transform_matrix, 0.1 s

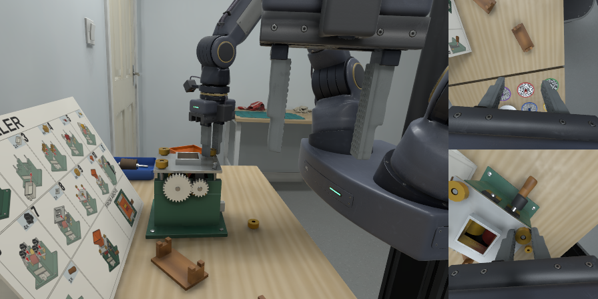R 409 -111 155, 0 0 -100, -74 -67 0, 25. L 374 331 292, 0 0 -100, -96 27 0, 60. Base. Camera 490 553 345, -16 -95 -27, -99 15 6
right matrix: 0.670 -0.743 0.001 0.409 -0.743 -0.670 -0.004 -0.111 0.004 0.002 -1.000 0.155; gripper: 0.025
left matrix: -0.271 -0.962 -0.003 0.374 -0.962 0.271 -0.001 0.331 0.002 0.003 -1.000 0.292; gripper: 0.060
base: 0.000 0.000 0.000

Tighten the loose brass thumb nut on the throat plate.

right matrix: 0.239 -0.971 -0.002 0.409 -0.971 -0.239 -0.005 -0.112 0.004 0.003 -1.000 0.155; gripper: 0.012
